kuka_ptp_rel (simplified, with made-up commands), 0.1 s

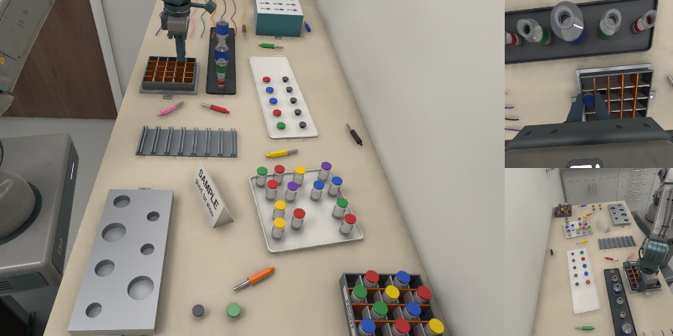R joints -49 44 3 76 -2 60 62, 451 473 49, 0 1 -100, -18 -98 -1, 20. Torso joints 478. Camera 403 -495 587, 20 66 -72, 97 -22 7

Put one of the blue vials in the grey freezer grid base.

PTP_REL {A1 0.01, A2 -0.10, A3 0.01, A4 0.13, A5 0.00, A6 -0.06, A7 0.00}
GRIP(35.3)
